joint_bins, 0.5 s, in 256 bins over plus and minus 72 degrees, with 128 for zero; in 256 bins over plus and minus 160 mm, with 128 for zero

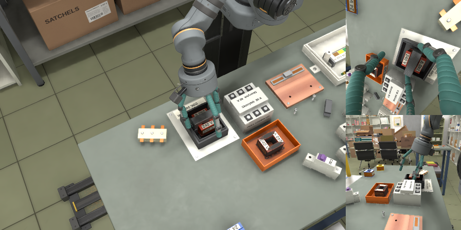R joints 14 62 28 103 14 56 100, 415 -390 1101, 37 1 -93, -46 -87 -19, 107. Torso joints 887. Camera 876 -695 2072, -48 20 -86, 47 88 -5

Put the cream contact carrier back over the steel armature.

128 127 127 127 127 130 129 212 128
